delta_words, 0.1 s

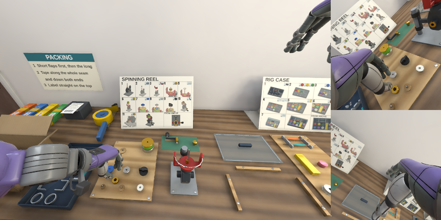R 347 57 334, 0 100 0, 5 0 100, 96, tips 15 -12 123, 21 106 124, 4 106 125, -13 107 122. L -180 427 248, 1 100 4, -42 4 -91, 17, tips 15 -31 124, 24 -63 126, 6 -63 125, -10 -40 66. Base. Head 3 34. Camera 516, 0 56 83, 100 0 0

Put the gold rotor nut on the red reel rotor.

R right 0 L left 5 down 8 away 1 cw 6 open 7t500502500i500497500m500498500r500500500 B500500500 E500500
